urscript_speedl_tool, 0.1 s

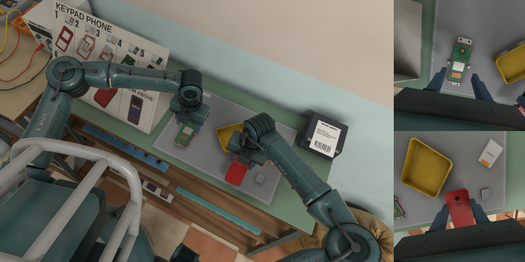R 181 765 329, 1 100 1, 89 0 -46, 49. L 16 766 452, 0 100 0, 89 0 -46, 58. Base. Camera 826, 5 87 49, 100 -6 0

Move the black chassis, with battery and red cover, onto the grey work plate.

speedl(in_tool([0.008, -0.001, 0.090, 0.00, 0.00, 0.00]), a=5) # right
rq_move(162) # right
speedl(in_tool([0.090, -0.013, 0.061, 0.00, 0.00, 0.00]), a=5) # left
rq_move(120) # left
set_base([0.000, 0.000, 0.00])
